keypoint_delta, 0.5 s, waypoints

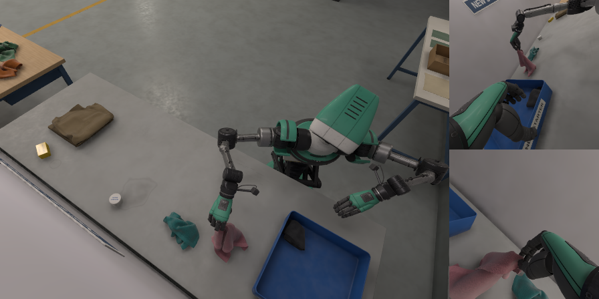R 34 952 277, -9 97 -24, -32 -26 -91, 0, tips 16 41 123, 21 57 126, 4 55 125, -13 50 122, -27 51 109. L 566 938 363, -17 98 -5, 95 18 26, 68, tips 15 -5 124, 21 -88 125, 4 -88 125, -13 -88 121, -27 -89 109. Base. Camera 1161, 4 82 57, 100 -5 0

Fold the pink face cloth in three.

R500500500500500501500500500t501512496i499488496m500497499r500500500l500500500 L500500500496499499504501501t500500500i500500500m500500500r500500500l500498500 B500500500
